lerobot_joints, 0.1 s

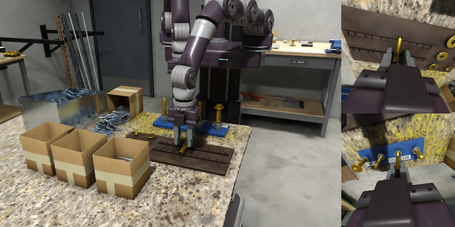R joints -27 26 17 119 1 17 26, 348 -45 156, 0 0 -100, 1 -100 0, 15. L joints -18 73 -4 74 0 38 18, 543 34 51, 0 0 -100, 0 -100 0, 35. Torso joints 900. Base. Camera 1328 311 509, -85 -35 -39, -37 93 -2
{"right_j1.pos": -26.6, "right_j2.pos": 26.5, "right_j3.pos": 16.6, "right_j4.pos": 119.4, "right_j5.pos": 0.5, "right_j6.pos": 17.3, "right_j7.pos": 25.7, "right_grip.pos": 16, "left_j1.pos": -17.8, "left_j2.pos": 72.6, "left_j3.pos": -4.5, "left_j4.pos": 73.9, "left_j5.pos": 0.1, "left_j6.pos": 38.1, "left_j7.pos": 17.7, "left_grip.pos": 37, "t1.pos": 900.1, "forward.pos": 0.0, "left.pos": 0.0, "turn_left.pos": 0.0}

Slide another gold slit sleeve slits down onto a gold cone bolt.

{"right_j1.pos": -26.6, "right_j2.pos": 30.4, "right_j3.pos": 18.8, "right_j4.pos": 117.7, "right_j5.pos": 0.7, "right_j6.pos": 12.7, "right_j7.pos": 25.5, "right_grip.pos": 0, "left_j1.pos": -17.8, "left_j2.pos": 75.0, "left_j3.pos": -3.9, "left_j4.pos": 72.1, "left_j5.pos": 0.1, "left_j6.pos": 36.7, "left_j7.pos": 17.6, "left_grip.pos": 37, "t1.pos": 900.2, "forward.pos": 0.0, "left.pos": -0.2, "turn_left.pos": 0.0}
